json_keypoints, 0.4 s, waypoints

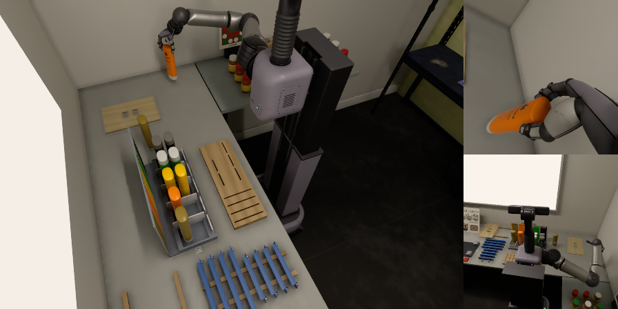R 316 -551 182, 0 0 -100, 62 -79 0, 44, tips 13 10 105, 20 66 105, 4 68 105, -8 34 50. Base. Camera 495 666 955, -24 -55 -80, -93 37 1
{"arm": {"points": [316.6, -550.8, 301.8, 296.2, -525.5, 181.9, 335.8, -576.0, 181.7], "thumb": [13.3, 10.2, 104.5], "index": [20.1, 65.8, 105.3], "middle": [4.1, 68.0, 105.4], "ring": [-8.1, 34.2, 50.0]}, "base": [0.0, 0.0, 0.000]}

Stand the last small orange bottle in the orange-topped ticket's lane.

{"arm": {"points": [333.3, -449.4, 365.1, 312.2, -436.1, 245.2, 353.8, -462.7, 245.1], "thumb": [15.0, 38.7, 97.5], "index": [18.4, 50.8, 102.4], "middle": [4.4, 51.8, 101.3], "ring": [-8.1, 34.2, 48.9]}}
